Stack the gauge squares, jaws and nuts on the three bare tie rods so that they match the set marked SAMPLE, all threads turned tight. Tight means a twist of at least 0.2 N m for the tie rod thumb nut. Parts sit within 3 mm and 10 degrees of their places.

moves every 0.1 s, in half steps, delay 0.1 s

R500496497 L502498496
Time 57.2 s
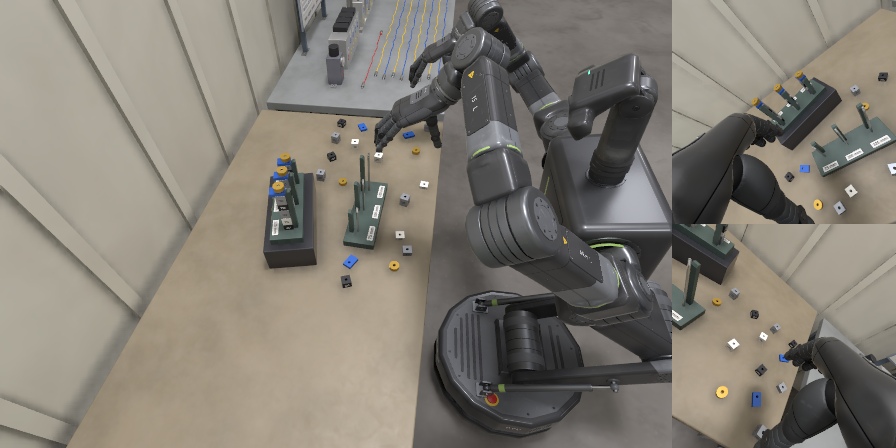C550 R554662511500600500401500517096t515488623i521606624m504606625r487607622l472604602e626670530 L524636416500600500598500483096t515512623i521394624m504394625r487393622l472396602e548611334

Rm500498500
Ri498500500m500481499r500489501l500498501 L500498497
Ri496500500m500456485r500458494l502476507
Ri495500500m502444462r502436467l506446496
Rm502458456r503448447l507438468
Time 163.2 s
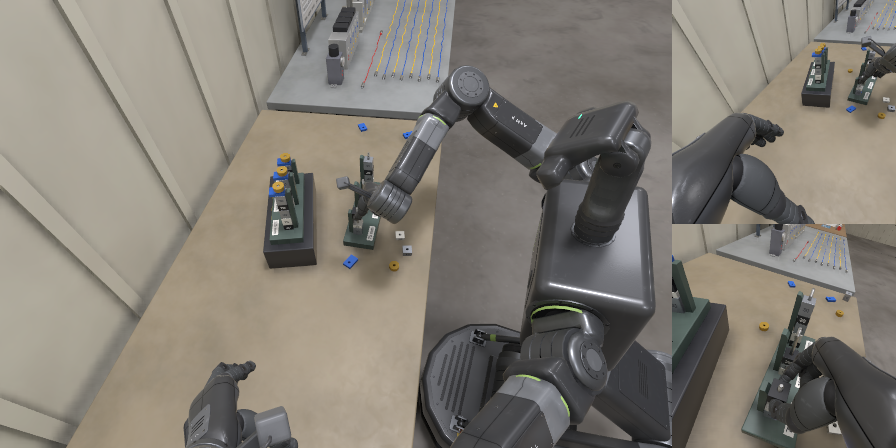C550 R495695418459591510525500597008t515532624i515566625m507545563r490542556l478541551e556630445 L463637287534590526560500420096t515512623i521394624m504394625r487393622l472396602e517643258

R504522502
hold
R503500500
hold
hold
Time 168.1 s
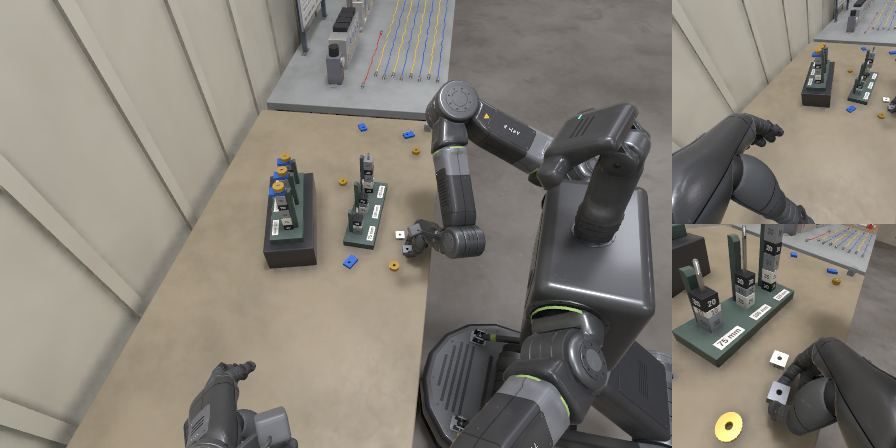C550 R528717403458591502504500600009t515530624i515564625m507544569r491540560l480539555e551635442 L463637287534590526560500420096t515512623i521394624m504394625r487393622l472396602e517643258

hold
R503496500m500500497r499501498l500500498
R503484500
R500466503500502500500
R492442506500506500500m500501498r500501499l500501499
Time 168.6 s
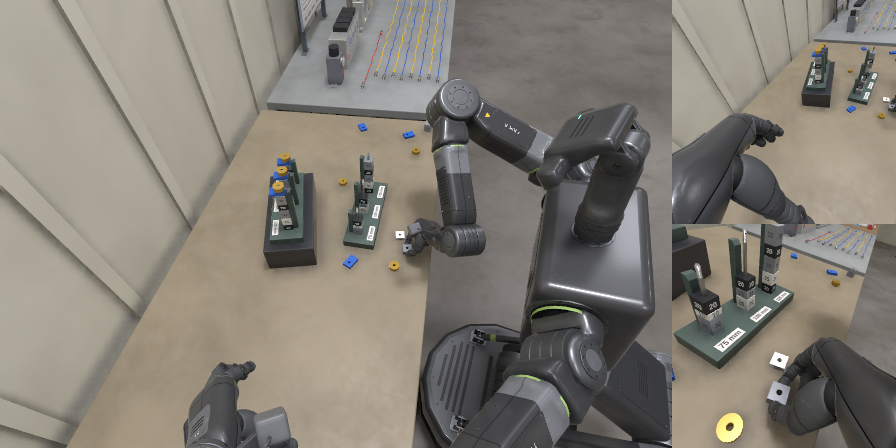C550 R528714403458591502504500600009t515530624i515564625m507544565r490540557l479539552e552635442 L463637287534590526560500420096t515512623i521394624m504394625r487393622l472396602e517643258

R481426511500508500500
R467424519500508500500e532460517
R454432525500510500500r500502499l500501499e527468513
R445440527500510500500
R441448527500508500500
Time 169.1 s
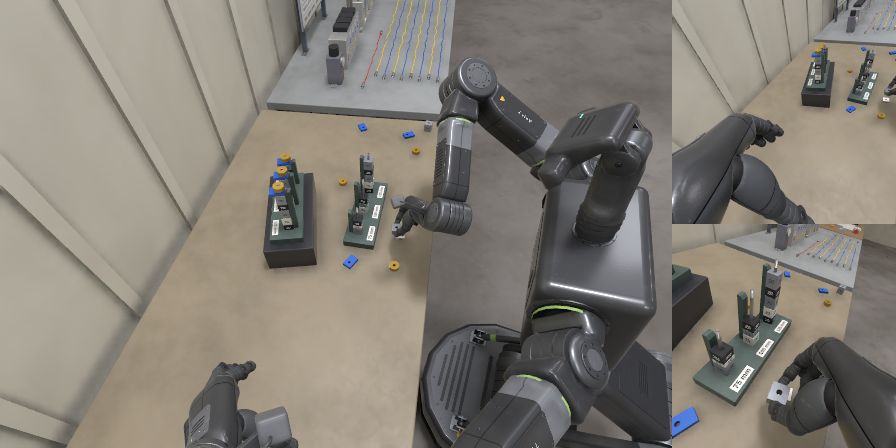C550 R519696408459591505512500599009t515530624i515564625m507545563r490542556l478541551e559626446 L463637287534590526560500420096t515512623i521394624m504394625r487393622l472396602e517643258

R438452530501508502500
R437454533501508502500
R439460531501508502500
R442468529500508503500
R456484521500506503500
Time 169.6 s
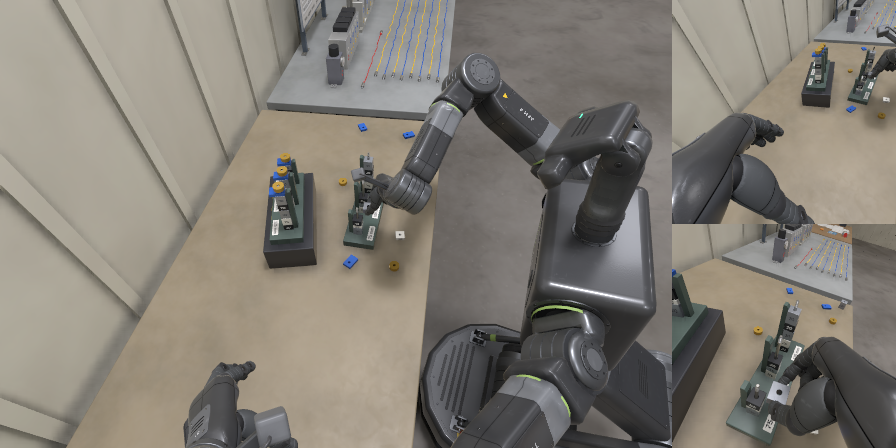C550 R501685416459591509520500598009t515530624i515564625m507545563r490543556l478541551e561624447 L463637287534590526560500420096t515512623i521394624m504394625r487393622l472396602e517643258

R473498514501506502500
R489502508
hold
hold
hold
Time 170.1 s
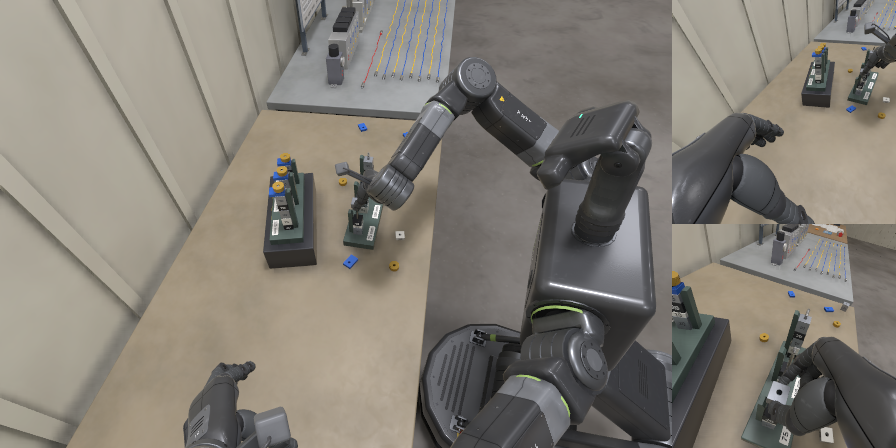C550 R495684419459591510523500597009t515530624i515564625m507545563r490543556l478541551e559625446 L463637287534590526560500420096t515512623i521394624m504394625r487393622l472396602e517643258

R504504499
R505510497500498500500
R503516498
R503518500
R503512500
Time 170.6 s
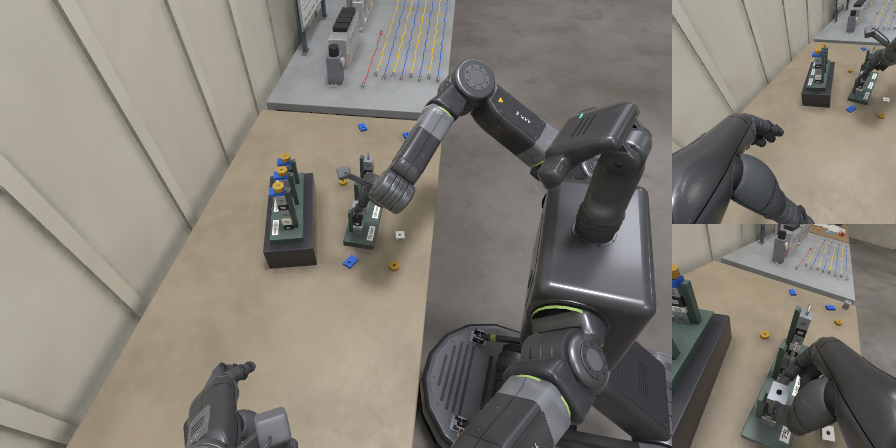C550 R496687418459591510523499597009t515530624i515564625m507545563r490543556l478541551e558626446 L463637287534590526560500420096t515512623i521394624m504394625r487393622l472396602e517643258

hold
hold
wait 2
R503520500
R504540502
R504538502
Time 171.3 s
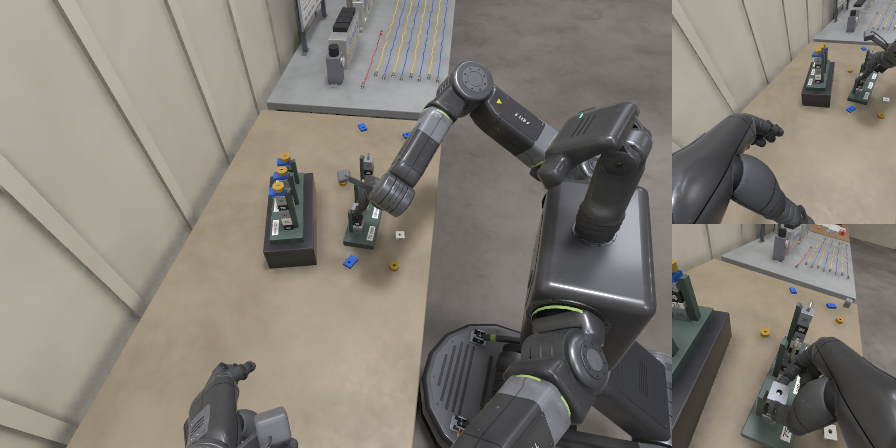C550 R496690418459591510523500597009t515530624i515564625m507545563r490543556l478541551e557628446 L463637287534590526560500420096t515512623i521394624m504394625r487393622l472396602e517643258

R504522502
R503508500
hold
hold
hold
